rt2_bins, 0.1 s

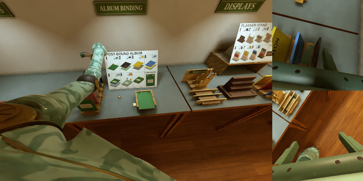R 305 -433 421, 42 -10 -90, -21 -98 1, 110. L 479 611 146, -31 50 -81, 85 52 0, 28. Base. Head 26 49. Camera 112 34 591, 59 28 -75, 43 -90 0

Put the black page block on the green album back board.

0 128 128 128 128 128 128 0 128 128 128 128 128 128 255 128 128 128 128 128
